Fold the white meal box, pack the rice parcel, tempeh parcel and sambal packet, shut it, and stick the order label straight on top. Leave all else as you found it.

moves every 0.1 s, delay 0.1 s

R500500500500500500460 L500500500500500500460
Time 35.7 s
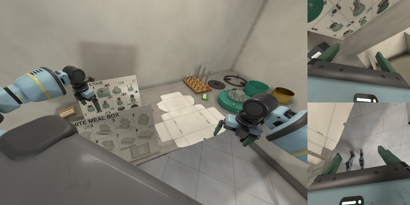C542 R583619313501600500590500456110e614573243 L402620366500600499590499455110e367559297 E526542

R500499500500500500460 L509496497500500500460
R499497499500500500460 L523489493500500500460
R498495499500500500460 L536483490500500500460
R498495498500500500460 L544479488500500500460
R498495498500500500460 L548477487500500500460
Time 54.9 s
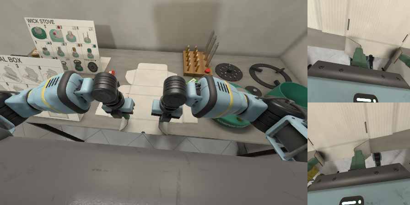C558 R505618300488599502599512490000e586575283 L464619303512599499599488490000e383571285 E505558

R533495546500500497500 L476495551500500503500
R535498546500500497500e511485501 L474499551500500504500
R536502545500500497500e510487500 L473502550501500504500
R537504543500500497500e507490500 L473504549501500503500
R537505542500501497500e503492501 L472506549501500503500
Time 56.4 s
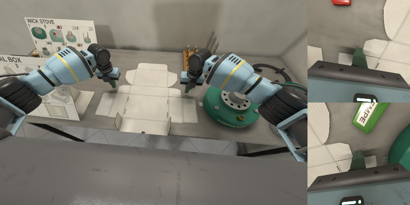C558 R543628346500600500599500490000e589568285 L437629356500600500599500490000e392567293 E505558

R491519502 L499518502500499500500
R491519502 L501518501
R494511502 L504511501
R494505501 L507506499
R493502500 L507502499
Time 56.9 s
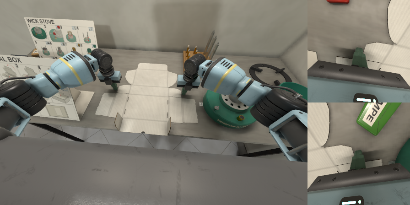C558 R539635347500600500600500490000e585571285 L437635356500600500600500491000e394570293 E505558

R493501500 L507501499
R495500500 L505500500
R495496500 L504496500
R495492500 L504492500
R494488500 L505488500
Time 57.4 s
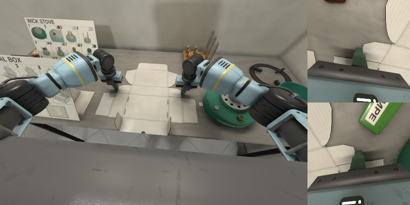C558 R538634347501600500600499490000e584571286 L439635356499600500600501491000e395570293 E505558

R494486500e502491503 L506486499
R492484501 L508484499
R490483501 L510484499
R489484501 L511485500
R490489500 L510489499
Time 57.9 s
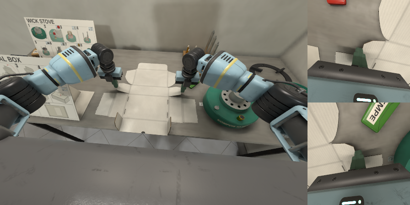C558 R536627347501600500600499490000e584567287 L440628356499600500600501491000e394567294 E505558

R500501500 L500501500
R511514499 L490514501
R512523499 L489523501e497506496
R505523499 L495523501e500505498
R499515500 L501516500
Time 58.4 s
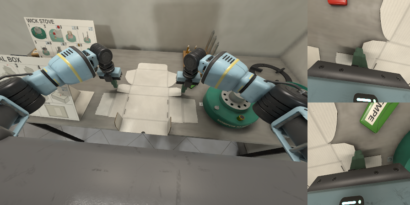C558 R538630347500600500600500491000e586569286 L439630356500600500600500491000e394568293 E505558

R495505500 L505505499500500499500
R492492501501500504500 L508492500500500496500
R489486501501500508500 L511486499499500492500
R484481501501499510500 L516481499499500490500
R478481502501499510500 L521480498499500490500
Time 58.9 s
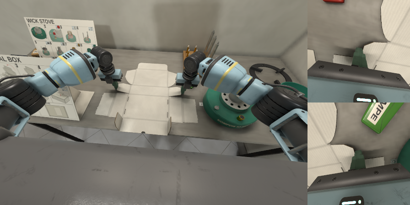C558 R536630347494600501599506490000e586570286 L441630356507600499599493491000e393568293 E505558

R471482502501500511500 L528482497499501490500
R467486503501500510500 L533486497499501490500
R468490503500500508500 L532490498500500492500
R469493503501500506500e484498507 L531494498500499494500
R470501502e482498506 L530501497
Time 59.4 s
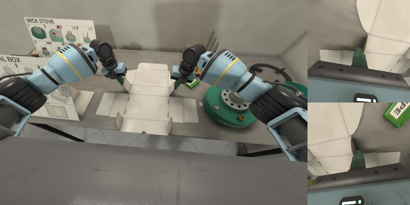C558 R521622348477597502597523491000e581569287 L455622354522597498597478491000e396569294 E505558

R472506503 L528507497
R477512503500500497500 L523514498500500503500
R481516502500500494500 L519517499501500506500
R486518502499500492500 L515518499501500507500
R491518502499501492500 L510518499501500508500
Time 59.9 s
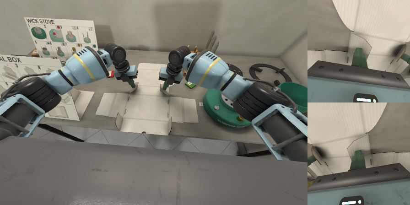C558 R509627349482598502598518491000e567570291 L468628353518598499598482491000e406572298 E505558

R495515501500500492500 L505515499501500508500
R497511501500500493500 L503511500501500507500
R499506501500500496500 L501506500500500504500
R499502500500499499500 L501501500
R498498500500495500500 L501488500499500498500e496492502
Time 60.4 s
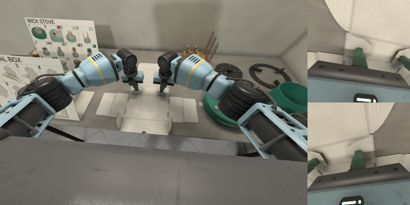C558 R506633350493600501599507491000e560570292 L470633354507600500599493491000e412572299 E505558

R497492501500489499500 L501472499499500496500
R495485501501484499500 L496461492
R495481501501482500500 L489462481
R495480501500482500500 L481473469500500503500
R495481500500482499500 L473487461500500507500
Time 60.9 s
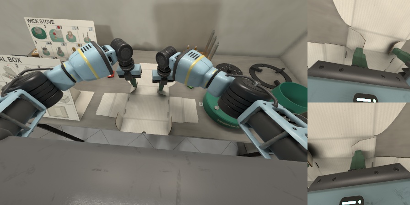C558 R505627350494600500599506512000e559567292 L469619349510599499599490491000e405567299 E505558

R495485496500481499500 L465497461500500509500e464495485
R496490492501481499500 L458502468500500510500
R498495487501481499500e510497501 L452507481500500510500
R498499483500482499500e511498500 L448512493500500510500
R498502480500482499500 L446516499500500509500
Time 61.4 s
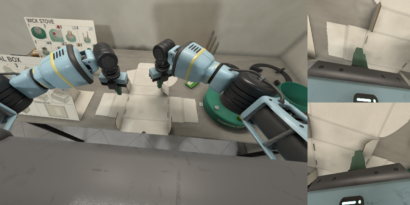C558 R502620346496600500587504549000e561563293 L446617333493600501599507491000e384564289 E505558

R497502480500481499500 L447517501500500508500
R497501480500481500500 L450518502501500507500
R497501480500482500500 L454521502501500507500
R498501480500482499500 L462520501500500505500
R498501481500481499500 L472516501500500503500e491498491
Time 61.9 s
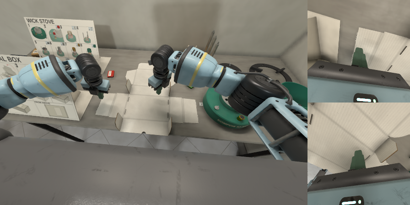C558 R501620336497600500566502575000e567564292 L420627333480598502598520491000e374564280 E505558

R497502480500481499500 L484509501
R499503481500482499540
R501506484500482499540
R504509487500481499540
R506513489500481499540e508502498
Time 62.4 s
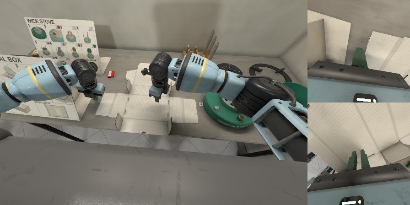C558 R501622326499600500536501593027e570566291 L414631334478598502597522491000e372564279 E505558

R507514491500483500540e509502498
R506512494500486500540
R505510495500489500540
R503506497500493500532
hold
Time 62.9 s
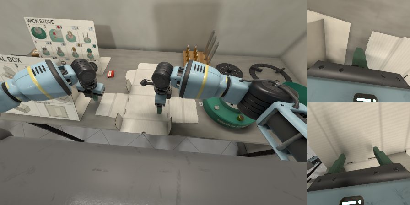C558 R504629322500600500510500600099e574567290 L414631334478598502597522491000e372564279 E505558

hold
hold
R501506499 L502506499500500498500
R502513498 L503510498500501496500
R502516498 L502508499500501496500
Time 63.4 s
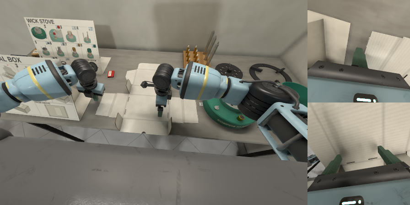C558 R504631322500600500509500600110e574569290 L415632333480598502598520491000e372565278 E505558

R501513500 L501502500500500498500
R500512500
R500512500 L500501500
L501505501
L504508501
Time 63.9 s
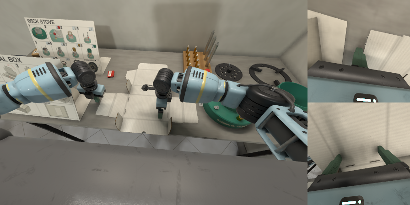C558 R504634323500600500509500600109e574570290 L415633334483598502598517491000e372565278 E505558

L506506501
L507502501
L508501501
L506500501
L505496501
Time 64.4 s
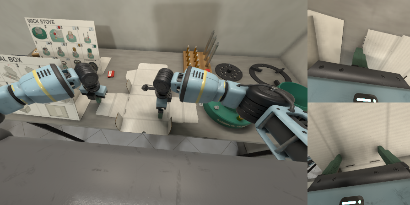C558 R504634323500600500509500600109e574570290 L417635333482598502598518491000e373566279 E505558

L505493501
L505490501
L506488501
L509485501499500497500
L511483500499500494500
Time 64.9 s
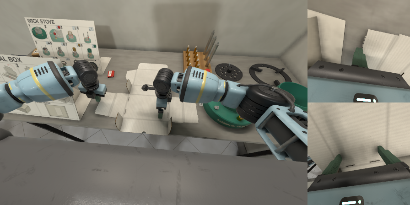C558 R505634322500600500509500600109e574570290 L418630333482598502598519491000e373564279 E505558

L514481500499501491500
L516480500499501489500
L522485500499500489500
L526491499499500490514
L527496499500500491500e503499504
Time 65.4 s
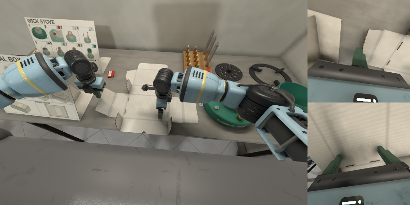C558 R504634323500600500509500600109e574570290 L423621333494600500599506491000e371562279 E505558

L524500499499500491536
L518496500499500490500
L515494500499500489533
L515494500499500486500
L516495500499500484527
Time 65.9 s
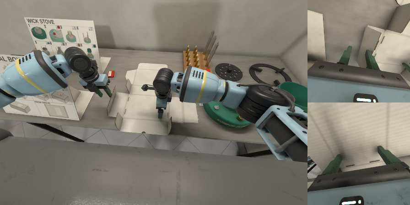C558 R504634322500600500509500600109e574570290 L434618332512599499599488491049e372562279 E505558

L518496500499500483500
L522497500499500484503
L528499499498500484500
L532501499498500484488
L533504499499500488500
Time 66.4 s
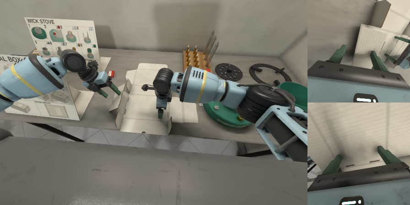C558 R504634322500600500509500600109e574570290 L445616331540592496591460491074e370565276 E505558

L531506499500500494500
L528507499500500501500
L523508499500500506496e516501516
L520507499501500509500
L517506499501500509500
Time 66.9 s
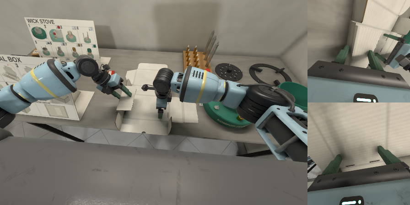C558 R504634322500600500509500600109e574570290 L461618329547588496588453492058e377570281 E505558

L510505500500500506500
L502502500500500503511
L491492497500500503500
L482481494500500505540
L482472496500500510540
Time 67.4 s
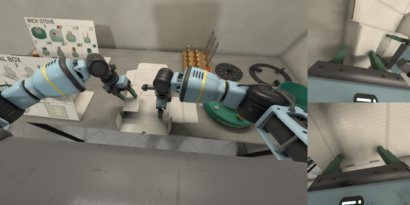C558 R504633322500600500509500600109e574570290 L464618328537593497592463491070e380568285 E505558

R500510500499500500483 L487468498501500514500
R502498499 L497466500501500517500
R504483500 L506469500501500517500
R509465503499501500500e510480503 L525477499501500514500e536483528
R514456505498501500500e513475504 L540489496500500510500e545489528
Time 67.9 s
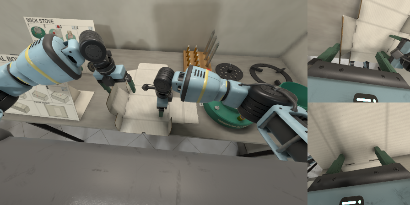C558 R506629322500600500509500600092e576566290 L461600326510599500599490491110e389557294 E505558

R518455509497500501500e514475503 L546503495500500507500e547498524
R519458515497500501500 L543516496500500505500e543506517
R517469528497500500500 L529531498501500503500
R515482541497500500500 L515545499
R513494547497500500500 L505552500
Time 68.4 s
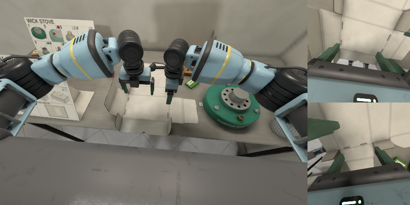C558 R515609332499600495510505599092e578556292 L480608324499600500600501491110e407562301 E505558

R511500547498500500500 L503551500500501500500
R508508534 L503546499
R505514520 L502539499e504515496
R502512509 L501528500
L500518500
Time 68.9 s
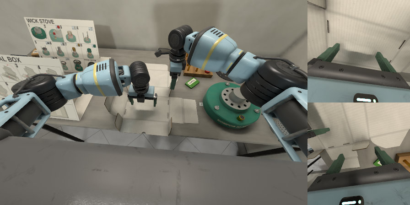C558 R519611348499600491510509599092e569555294 L482630324499600500600501490110e409571299 E505558

L500514499
R500501500500500500500 L500512500
hold
R500502501 L499512500
hold
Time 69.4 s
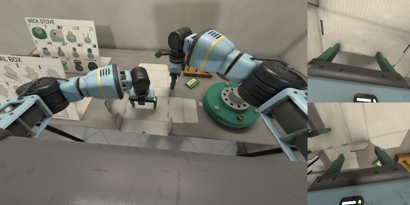C558 R519612350499600491509509599092e569556295 L483634324500600500599500490109e410573299 E505558

hold
hold
hold
R500501502
R500501503
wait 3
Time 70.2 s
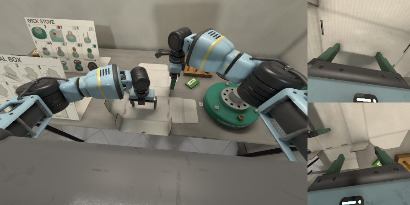C558 R519612350499600491509509599092e568556295 L483634324500600500599500490109e410573299 E505558

R500515501
R499529501
R499536501
R500531501500499500488e495511498
R500523498
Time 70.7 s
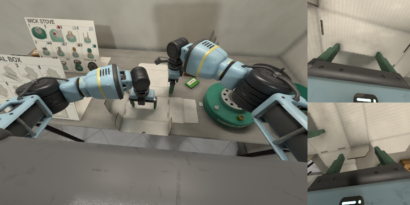C558 R519623350499600491509509599090e566560294 L483634324500600500599500490109e410573299 E505558

R500511495
R500501494
R499493496
R499488495
R499486491
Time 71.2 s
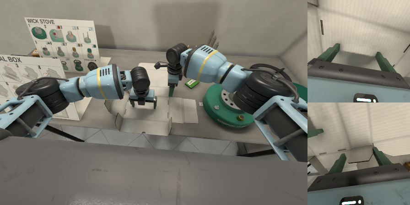C558 R519624347499600492509508599081e569562293 L483634324500600500599500490109e410573298 E505558

R498484485
R497484479498500500500
R497485473
R497489469 L499512500
R496494467
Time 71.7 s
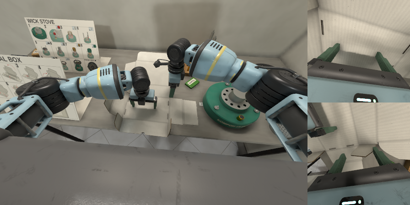C558 R518615337499600494509506599082e578559292 L483634324500600500599500490109e410573299 E505558

R496499465e515502495
R497505466496500500500e513504495
R498509473e509506496
R500507492
R502503512
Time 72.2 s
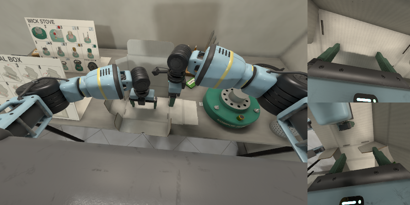C558 R517614325499600493509507599080e584560290 L483634324500600501599500490109e410573299 E505558

R503503525
R503505529498500500500
R503508527
R502506523499500500460
R501490511499500500460
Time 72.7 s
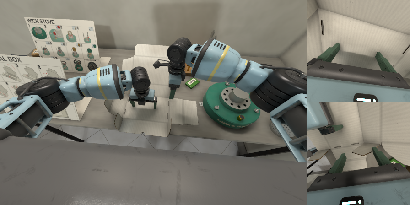C558 R518614336500600492509508599080e579559292 L483634324500600500599500490109e410573299 E505558

R499472496499500500460
R497475475500500500460e516489497
R496491458501500500460e523497493
R496500449501500500467
R495501447
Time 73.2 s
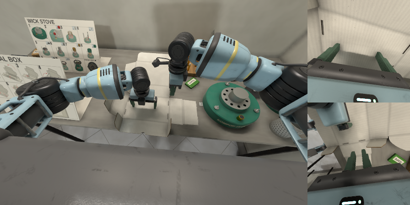C558 R516606322499600494509506599004e585556290 L483635324500600500599500490109e410573299 E505558

R495501447500500500500
R495501448
R495502447500500500500e507505496
R495504448501500499500e503504498
R495507448
